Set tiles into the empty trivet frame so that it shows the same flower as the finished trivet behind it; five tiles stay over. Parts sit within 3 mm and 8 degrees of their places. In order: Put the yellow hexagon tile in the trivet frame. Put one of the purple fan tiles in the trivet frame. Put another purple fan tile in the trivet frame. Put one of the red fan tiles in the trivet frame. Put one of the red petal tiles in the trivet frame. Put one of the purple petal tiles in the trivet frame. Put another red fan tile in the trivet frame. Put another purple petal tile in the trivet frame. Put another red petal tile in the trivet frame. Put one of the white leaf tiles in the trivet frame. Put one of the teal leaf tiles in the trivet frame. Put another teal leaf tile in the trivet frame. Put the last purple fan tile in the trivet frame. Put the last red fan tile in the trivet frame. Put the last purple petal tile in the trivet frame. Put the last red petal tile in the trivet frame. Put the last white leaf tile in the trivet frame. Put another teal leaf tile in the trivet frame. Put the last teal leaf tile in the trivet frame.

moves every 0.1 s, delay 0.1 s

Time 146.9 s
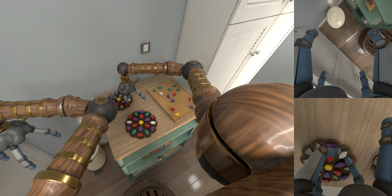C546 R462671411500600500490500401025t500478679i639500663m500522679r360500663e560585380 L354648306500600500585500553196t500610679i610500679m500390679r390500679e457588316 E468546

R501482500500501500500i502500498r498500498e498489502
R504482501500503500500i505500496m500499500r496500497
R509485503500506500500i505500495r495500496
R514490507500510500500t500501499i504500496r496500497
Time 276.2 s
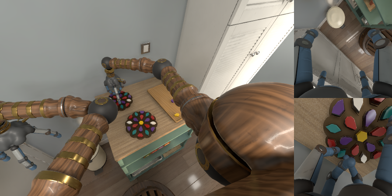C546 R431671430500600500409500458022t500473679i649500655m500514679r525500626e520582379 L354649306500600500585500553196t500610679i610500679m500390679r390500679e457589316 E468546

R511481493
R520482487m500501500
R523486486e526491505
R521490487
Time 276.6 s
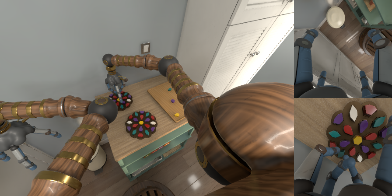C546 R438664427500600500409500458022t500473679i649500655m500515679r525500626e531577381 L354649306500600500585500553196t500610679i610500679m500390679r390500679e457589316 E468546

R514491491
R507492494
hold
R500498498
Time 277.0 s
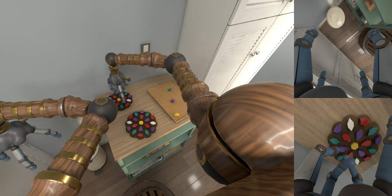C546 R442661424500600500409500458022t500473679i649500655m500515679r525500626e536575382 L354649306500600500585500553196t500610679i610500679m500390679r390500679e457589316 E468546

hold
hold
R504493498t500504500i497500503m500508500r481500529
R510487497t500498500m500514500r414500561
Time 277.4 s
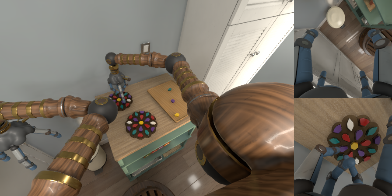C546 R443660424500600500409500458023t500474679i648500655m500516679r523500631e537575382 L354649306500600500585500553196t500610679i610500679m500390679r390500679e457589316 E468546

R518478496t500492500m500519500r339500533
R525470494t500486500i499500501m500519500
R532464493t500489500r411500477e531481500
R536463492r472500482e534479498
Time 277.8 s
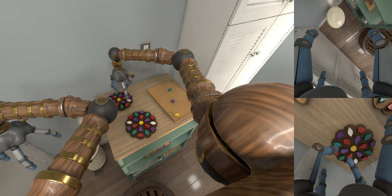C546 R453649422500600500409500458055t500462679i646500658m500537679r369500669e550569382 L354649306500600500585500553196t500610679i610500679m500390679r390500679e457589316 E468546

R538464492e533480497
R538468492r494500495
R538472491r494500495
R537476492
